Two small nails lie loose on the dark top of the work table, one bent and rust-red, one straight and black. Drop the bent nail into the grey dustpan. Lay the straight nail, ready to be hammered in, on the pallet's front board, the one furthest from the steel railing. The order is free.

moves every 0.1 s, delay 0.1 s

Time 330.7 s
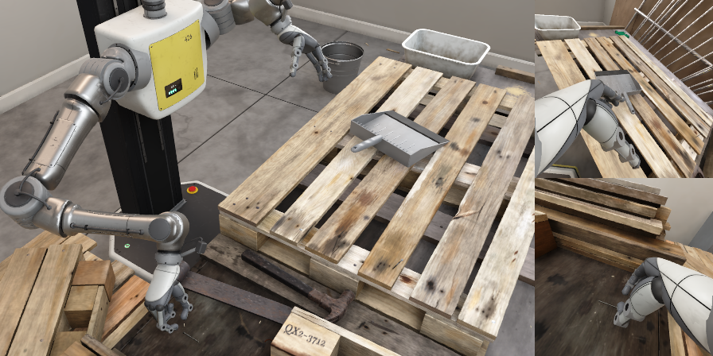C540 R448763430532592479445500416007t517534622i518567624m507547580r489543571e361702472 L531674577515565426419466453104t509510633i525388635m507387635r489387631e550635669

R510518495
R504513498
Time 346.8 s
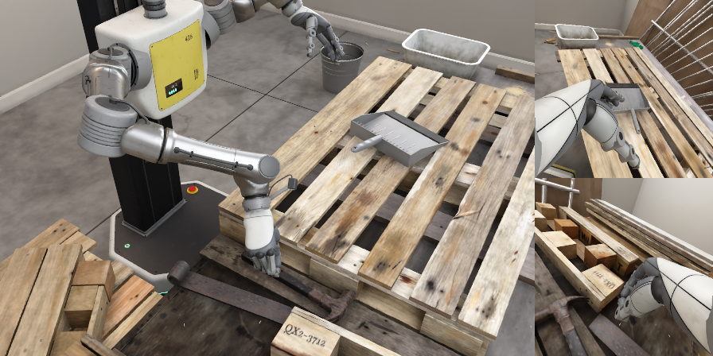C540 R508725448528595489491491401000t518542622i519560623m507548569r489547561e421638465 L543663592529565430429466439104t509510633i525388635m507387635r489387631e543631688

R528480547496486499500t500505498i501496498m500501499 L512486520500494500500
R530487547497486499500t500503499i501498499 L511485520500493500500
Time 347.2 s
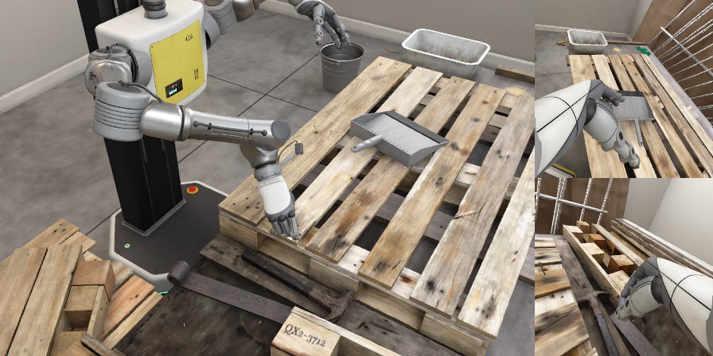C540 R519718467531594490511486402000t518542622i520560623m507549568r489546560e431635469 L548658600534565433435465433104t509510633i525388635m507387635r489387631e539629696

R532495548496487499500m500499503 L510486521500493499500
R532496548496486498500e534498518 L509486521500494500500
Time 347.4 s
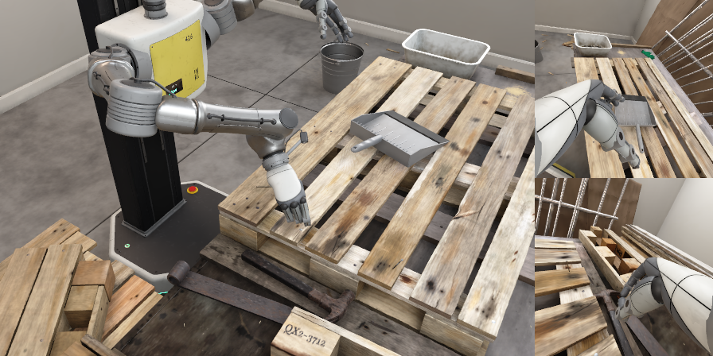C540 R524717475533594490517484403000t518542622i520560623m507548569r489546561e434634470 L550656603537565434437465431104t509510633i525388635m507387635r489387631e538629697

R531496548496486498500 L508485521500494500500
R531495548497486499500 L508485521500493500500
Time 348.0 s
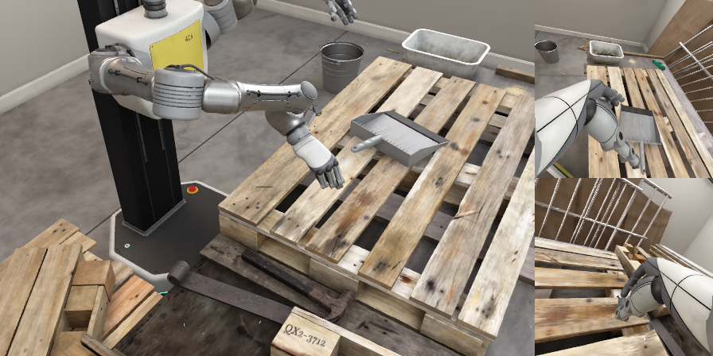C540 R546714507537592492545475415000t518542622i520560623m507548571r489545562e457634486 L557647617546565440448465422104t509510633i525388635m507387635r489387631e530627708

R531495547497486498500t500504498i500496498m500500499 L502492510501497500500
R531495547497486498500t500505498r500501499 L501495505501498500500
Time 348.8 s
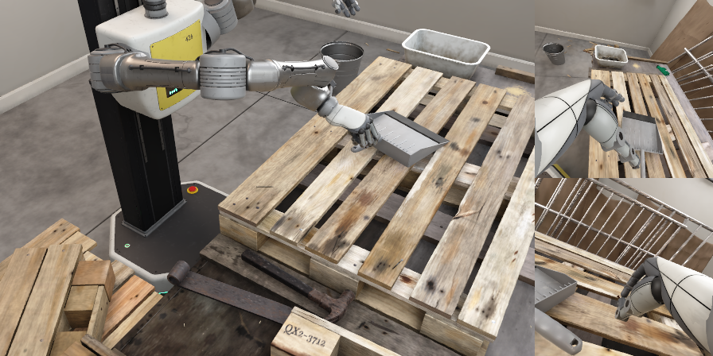C540 R573711547542591499573465441000t518542622i519560623m507549568r489546561e477637509 L558644622548566442451466420104t509510633i525388635m507387635r489387631e529627709

R532495547497487498500
R531496546497487498500
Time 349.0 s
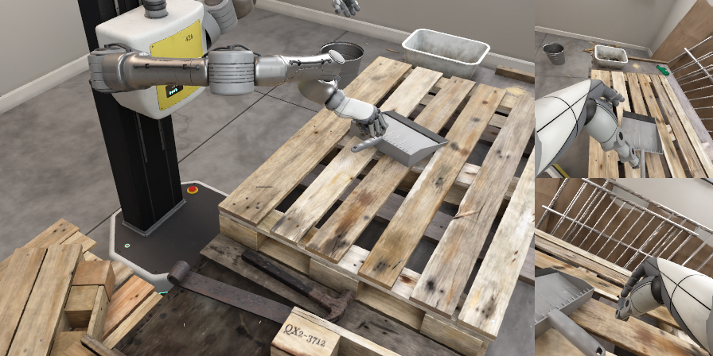C540 R580710557543590500578463449000t518543622i520560624m507549568r489546560e481639516 L558644621548566442451466420104t509510633i525388635m507387635r489387631e529627709

R531498546496486498500
R531504546496486498500
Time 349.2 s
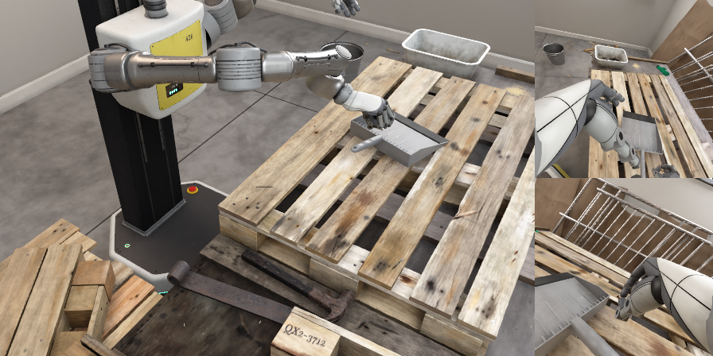C540 R587710566543590502582462457000t518543622i520560624m507549568r489546560e485641524 L559644621548566442451466420104t509510633i525388635m507387635r489387631e529627709

R530512545497486498500
R528523540497487498500
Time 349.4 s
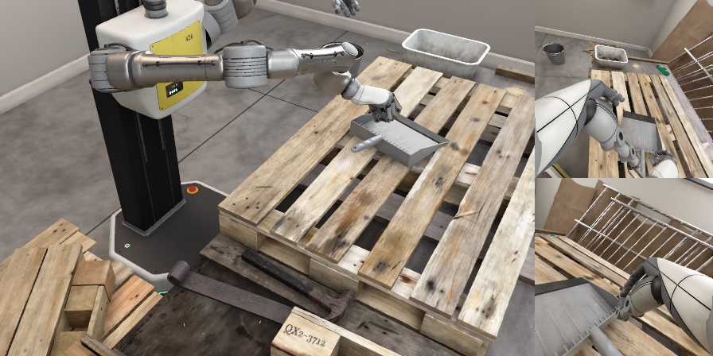C540 R593711576543590503586460467000t518543622i520560624m507549568r489546560e488645532 L558644621548566442451466420104t509510633i525388635m507387635r489387631e529627709

R524532535497487498500
R518539527497488497500e507548527 Le500501501
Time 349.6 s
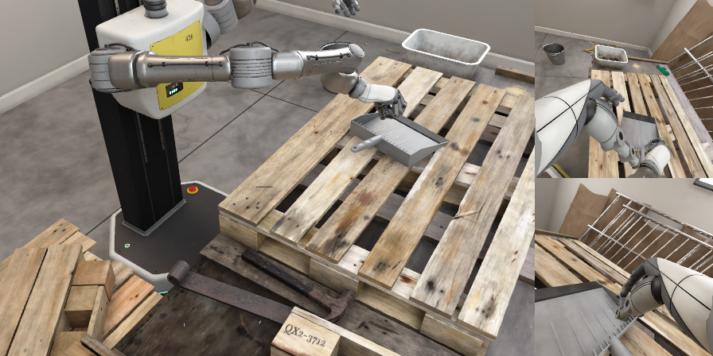C540 R599717584543590505588459476000t518543622i520560624m507549568r489546560e490652540 L558644622548566442451466420104t509510633i525388635m507387635r489387631e529627709

R513540519498490497500e503555517
R508534510499493498500e500548511
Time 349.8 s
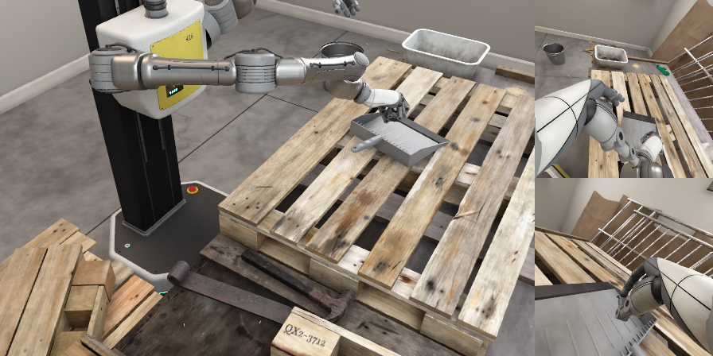C540 R603725590544590506589457485000t518543622i520560624m507549568r489546560e491662543 L559645622548566442451466420104t509510633i525388635m507387635r489387631e529627709

R504525504499496499500e498536508
R501513501
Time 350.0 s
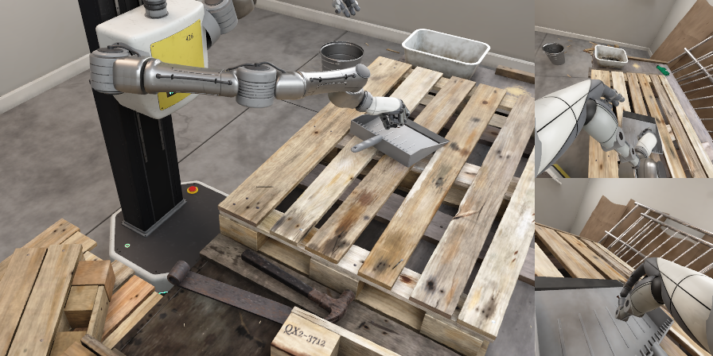C540 R604731592544590508590457489000t518543622i520560624m507549568r489546560e491669545 L559645621548566442451466420104t509510633i525388635m507387635r489387631e529627709

Rt501506498i500495497
R498499499501500499500t501503499i500497498
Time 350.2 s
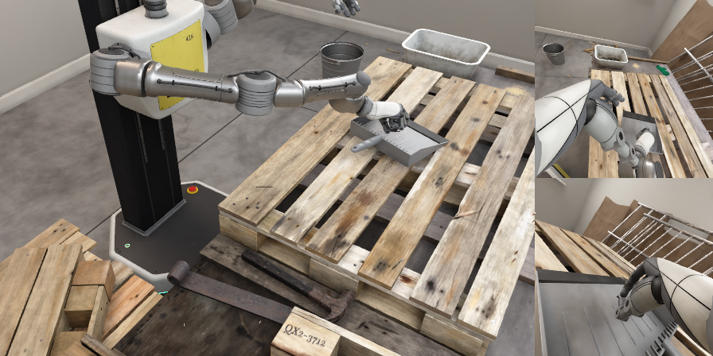C540 R605734593544589507590457490000t518543622i520560624m507549568r489546560e491671545 L558644621548566442451466420104t509510633i525388635m507387635r489387631e529627709

Rm500499502r500499501
Rr500499502
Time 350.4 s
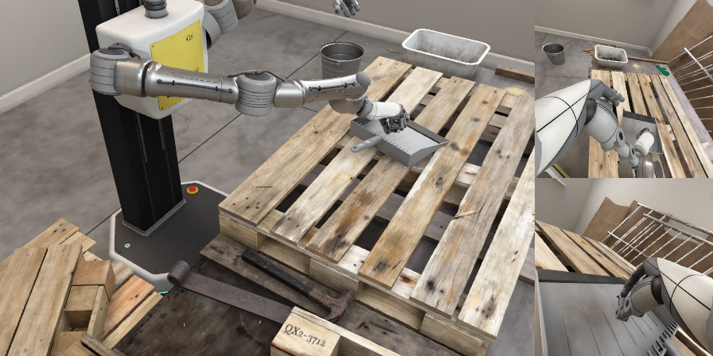C540 R605734593544589508589456490000t518542622i520560623m507549568r489546560e491671545 L558644622548566442450466420104t509510633i525388635m507387635r489387631e529627709

Rm500499503
hold
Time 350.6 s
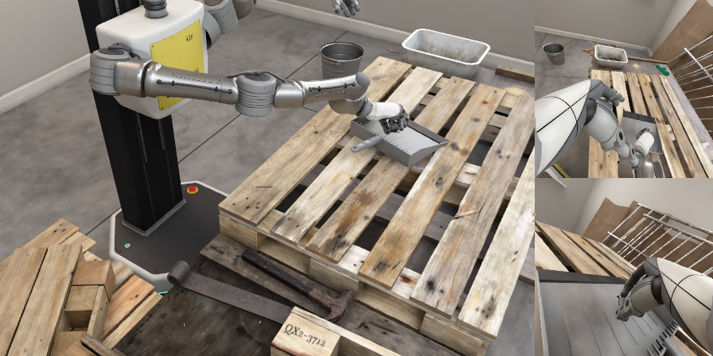C540 R605734593545589508589456490000t518542622i520560623m507548570r489545562e490671545 L558644621548566442450466420104t509510633i525388635m507387635r489387631e529627709

R498498498 L497498500
R497498497 L497498499
L497498499
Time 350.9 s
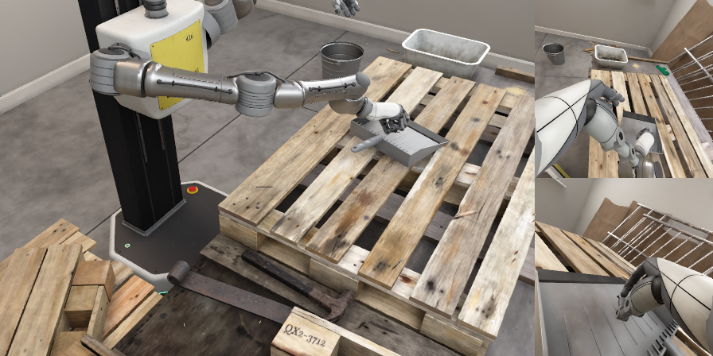C540 R605734592545589508589456489000t518542622i520560623m507548571r489545562e490671544 L558644622548566442451466420104t509510633i525388635m507387635r489387631e529627709

hold
hold
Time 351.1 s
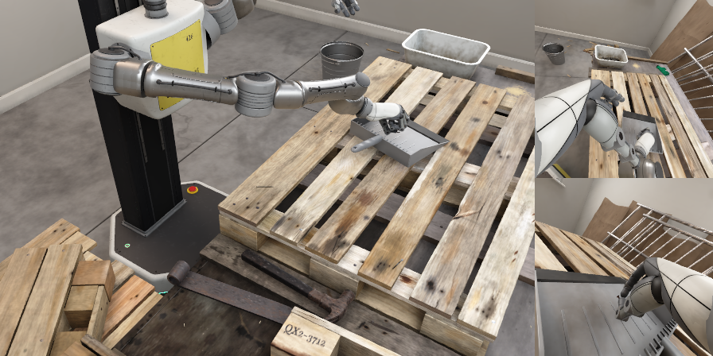C540 R604734592545589508589456489000t518542622i520560623m507548571r489545562e490671544 L558644621548566442451466420104t509510633i525388635m507387635r489387631e529627709

R498498501i500497499r500500501
Rt500501500i500499500
R498496500t500499500i500501500r500500499
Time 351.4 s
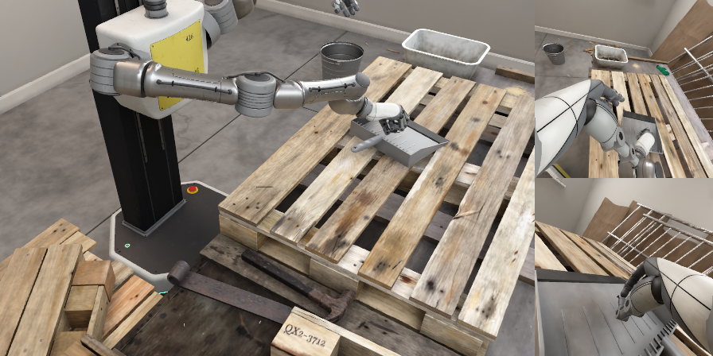C540 R604734592545589508589456489000t518542622i520560623m507548571r489545562e490671544 L558644621548566442451466420104t509510633i525388635m507387635r489387631e529627709

R498495500r500500499
R497490499t500499500i500501500
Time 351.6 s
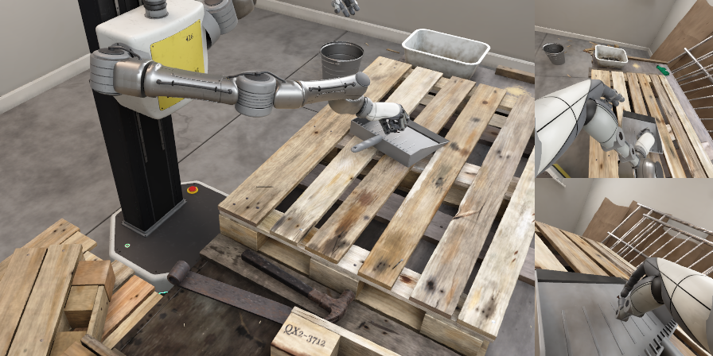C540 R604733592545589508589456489000t518542622i520561624m507548571r489545562e490670544 L558644621548566442451466420104t509510633i525388635m507387635r489387631e529627709

R496484499t500497500i500503500m500500502r500499502
R493474499t499493500i499506500m500499505r500499505
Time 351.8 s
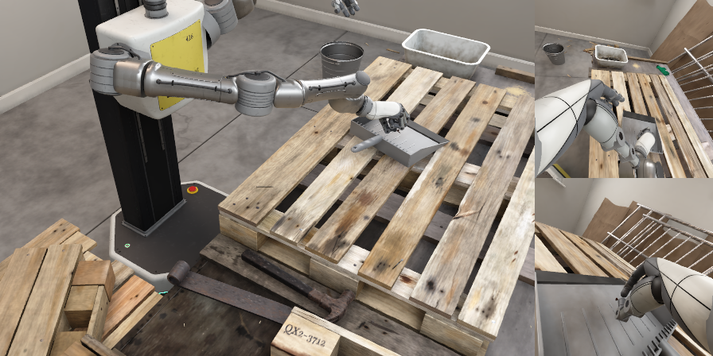C540 R604731592545589508589456490000t518541622i520561624m507548571r489545562e490668542 L558644621548566442451466420104t509510633i525388635m507387635r489387631e529627709

R490466498t498490500i498509500m499500506r500499506
R484459497t498489500i498511500m499500506r500499506
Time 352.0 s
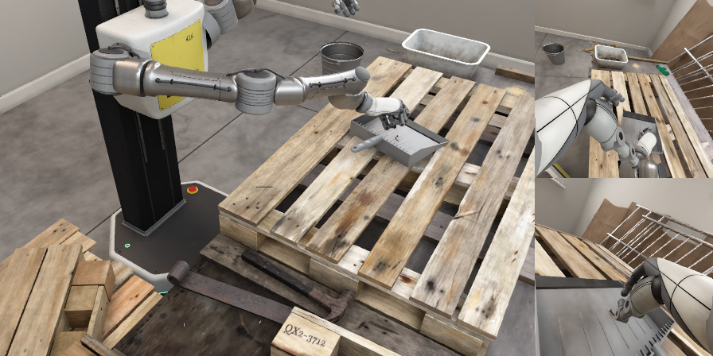C540 R603726592545589508589456489003t518537622i519565623m507547574r489544565e490664539 L558644621548566442450466420104t509510633i525388635m507387635r489387631e529627709

R477458496t498489500i498511500r500499504
R468461495t498489500i498511500r500499503
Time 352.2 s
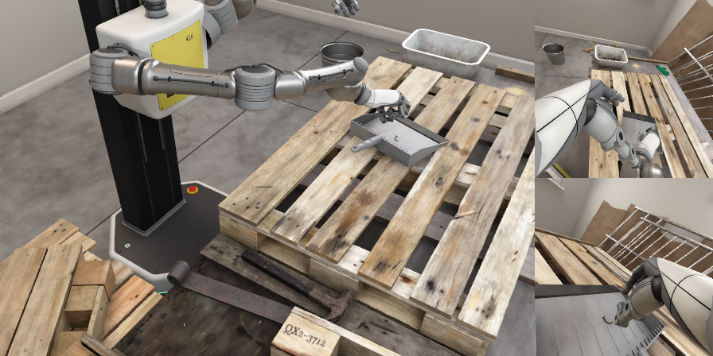C540 R601720591545589508589456489010t517532622i518570624m507547577r489544568e490661537 L558644621548566442450466420104t509510633i525388635m507387635r489387631e529627709

R461466494t498488501i499511502m500500502
R456473492t498490502i499509503r500500501
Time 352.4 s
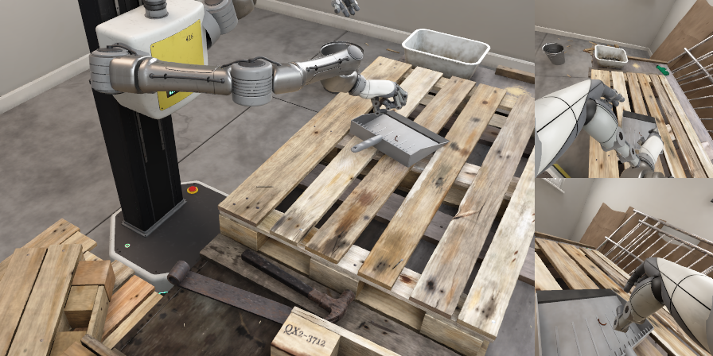C540 R593710590545589508589456489023t515524622i517579624m506547579r489543571e487651527 L558644621548566442450466420104t509510633i525388635m507387635r489387631e529627709

R453480492t499494502i500505502e486483467
R455485492t499497502
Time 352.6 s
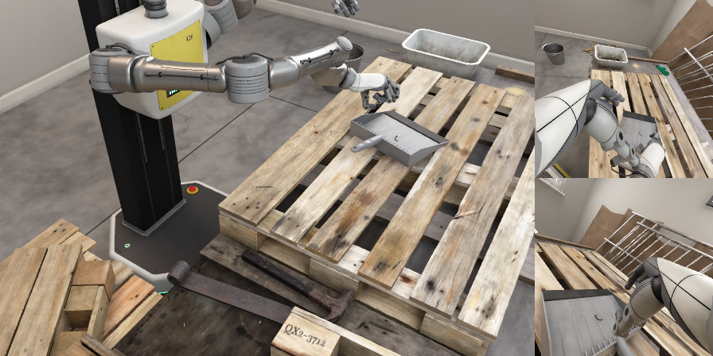C540 R584705589546589508589455489033t514517624i516585626m506547580r489543571e484647520 L558644621548566442450466420104t509510633i525388635m507387635r489387631e529627709

R459489493
R468491495
